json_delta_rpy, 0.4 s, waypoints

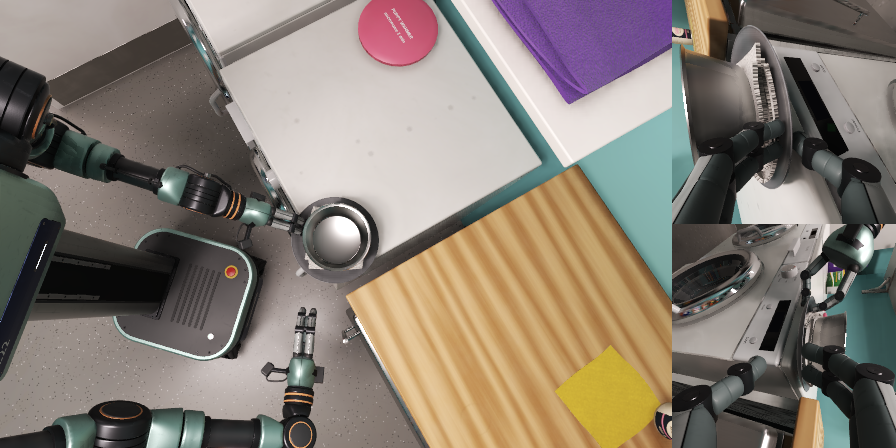R 493 64 24, -18 92 -34, -6 33 94, 32, tips 0 -25 145, 12 24 147, -12 24 147. L 417 254 18, 84 3 -55, -55 1 -84, 5, tips 0 14 146, 12 -8 147, -12 -8 147. Camera 545 112 1023, -5 17 -98, 96 27 0

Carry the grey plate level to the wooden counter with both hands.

{"right": {"position": {"x": -0.1, "y": 0.1, "z": -0.1}, "grip": 0.26, "thumb": {"thumb_x": 0.0, "thumb_y": -0.4, "thumb_z": 0.2}, "index": {"index_x": 0.0, "index_y": 0.4, "index_z": 0.1}, "middle": {"middle_x": 0.0, "middle_y": 0.4, "middle_z": 0.1}}, "left": {"position": {"x": -1.7, "y": -1.4, "z": 1.5}, "rotation": {"roll": -0.2, "pitch": -0.2, "yaw": -1.3}, "grip": 0.00, "thumb": {"thumb_x": 0.0, "thumb_y": -1.5, "thumb_z": -1.2}, "index": {"index_x": 0.0, "index_y": 4.1, "index_z": 0.2}, "middle": {"middle_x": 0.0, "middle_y": 6.4, "middle_z": 0.2}}}
